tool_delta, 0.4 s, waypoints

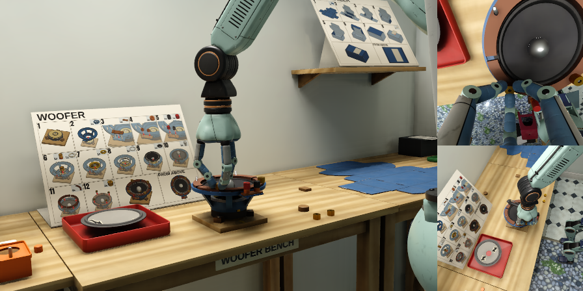R -4 209 943, 0 100 0, 99 0 -16, 11, tips 0 -14 146, 11 7 146, -12 7 146. Base. Camera 321, 0 14 99, 100 3 0

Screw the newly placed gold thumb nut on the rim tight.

R499500500500500511499t500499500i501501500m499501500 B500500500
